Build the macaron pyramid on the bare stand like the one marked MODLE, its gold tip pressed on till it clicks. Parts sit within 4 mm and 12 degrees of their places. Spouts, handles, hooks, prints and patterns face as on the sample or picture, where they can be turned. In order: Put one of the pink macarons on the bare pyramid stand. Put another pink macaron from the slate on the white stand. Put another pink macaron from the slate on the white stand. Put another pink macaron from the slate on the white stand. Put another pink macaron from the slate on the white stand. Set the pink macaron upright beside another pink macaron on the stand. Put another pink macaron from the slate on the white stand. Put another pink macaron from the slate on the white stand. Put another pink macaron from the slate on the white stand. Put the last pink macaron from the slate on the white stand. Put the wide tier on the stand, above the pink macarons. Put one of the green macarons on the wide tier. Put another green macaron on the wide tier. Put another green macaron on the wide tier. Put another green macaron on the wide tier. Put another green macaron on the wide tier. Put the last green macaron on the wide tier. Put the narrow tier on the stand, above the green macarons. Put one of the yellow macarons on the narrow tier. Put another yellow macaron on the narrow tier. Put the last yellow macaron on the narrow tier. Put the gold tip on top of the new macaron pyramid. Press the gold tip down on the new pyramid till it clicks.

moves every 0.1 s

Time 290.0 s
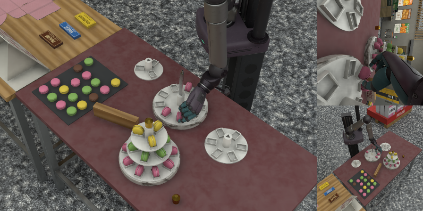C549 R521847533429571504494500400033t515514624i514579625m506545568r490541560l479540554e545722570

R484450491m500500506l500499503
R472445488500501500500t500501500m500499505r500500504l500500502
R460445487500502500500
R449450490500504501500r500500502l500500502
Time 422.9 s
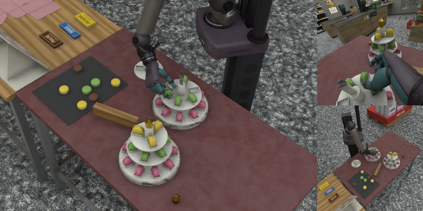C549 R508824545570566474466500406031t515515625i515579626m506543572r490541562l478540556e507715612

R447481526501524501500r500500502l500500502
R442485528501525501500m500500501r500500502
R439489529501525501500r500500502
R437492530500525501500r500500502l501500501
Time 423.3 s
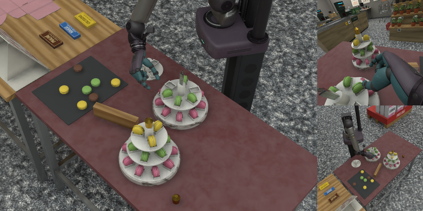C549 R489819552560567457442500419032t515515625i515579626m506543574r490540564l478540558e510711619

R436495531500525501500r500500502
R436497531501525501500l500500501
R436500530501525501500
R436501530501525501500
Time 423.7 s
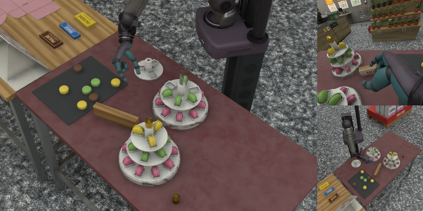C549 R467819560546568443422500437032t515515625i515579626m506543574r490540566l478539559e508711623

R436504530501525501500
R436507530501525501500
R437510529501525501500
R438514529502526501500
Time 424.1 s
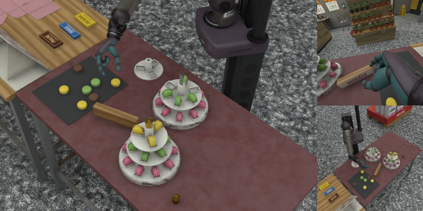C549 R445821568528569433408500461031t515515625i515579626m506543574r490540566l478539559e504714625

R440519527502526500500
R443524526502525500500
R448533523501525501500
R454543521501523501500
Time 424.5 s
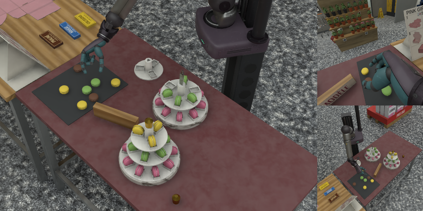C549 R426829576509570429401500487031t515515625i515579626m506543574r490540566l478539559e497721626

R466552516501519501500
R478556511501513500500
R489551506
R496542503
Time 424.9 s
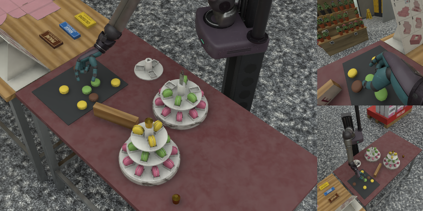C549 R418846579499571429400500501031t515515625i515579626m506543574r490540566l478539559e488733623

R499526501
R501514500
hold
hold
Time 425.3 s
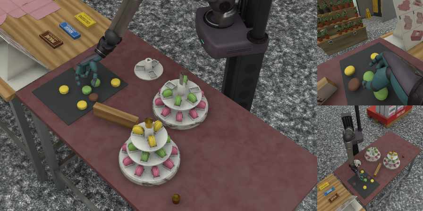C549 R418851579499571429400500502031t515515625i515579626m506543574r490540566l478539559e486739622

hold
hold
R501508501500501500500
R501516501
R501522501
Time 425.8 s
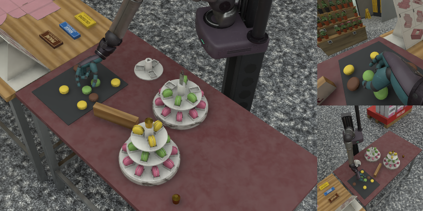C549 R418854579498571429400500503031t515515625i515579626m506543574r490540566l478539559e485740622

R501521501
R501515501
hold
hold
